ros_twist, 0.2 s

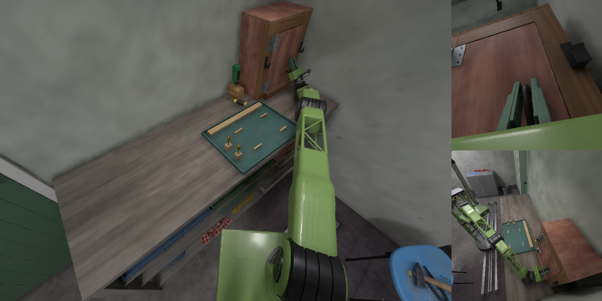R 1268 -161 238, 49 46 74, 69 -72 0, 17. Base. Camera 15 199 785, 62 4 -78, 6 -100 0

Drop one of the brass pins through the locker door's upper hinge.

twist: {linear: {x: -0.017, y: -0.017, z: 0.002}, angular: {x: 0.00, y: 0.00, z: 0.00}}
gripper: {position: 0.017}
cmd_vel: {linear: {x: 0.000, y: 0.000}, angular: {z: 0.00}}
